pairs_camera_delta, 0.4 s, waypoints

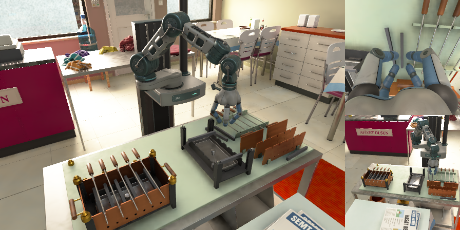R 245 24 1041, 3 87 49, 98 8 -20, 33, tips 0 -26 157, 26 0 157, 0 26 157, -26 0 157. Base. Camera 623, -3 -87 -49

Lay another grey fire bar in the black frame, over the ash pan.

position x=+2 y=+51 z=+27 rotation rx=+0.0 ry=+0.2 rz=+0.0 thumb thumb_x=+0 thumb_y=+0 thumb_z=+0 index index_x=+0 index_y=+0 index_z=+0 middle middle_x=+0 middle_y=+0 middle_z=+0 ring ring_x=+0 ring_y=+0 ring_z=+0 | base forward=+0 left=+0 turn_left=+0.0
